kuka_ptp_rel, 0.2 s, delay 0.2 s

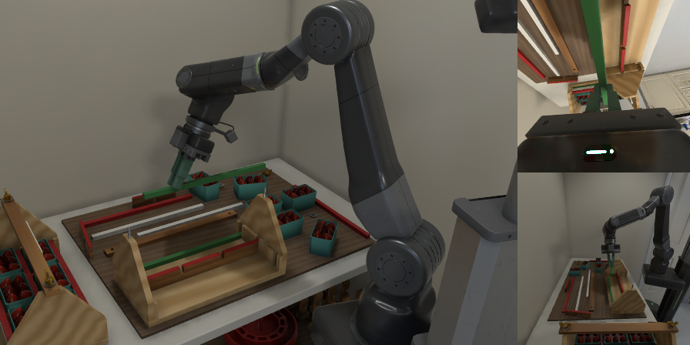R joints -39 33 76 31 67 103, 443 372 232, -21 44 -87, -96 -28 9, 12. Torso joints 455. Base. Camera -676 552 834, 85 -29 -45, -29 -95 5

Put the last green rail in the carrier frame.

PTP_REL {A1 -2.29, A2 -4.32, A3 6.06, A4 0.92, A5 -0.71, A6 1.53}
GRIP(6.8)
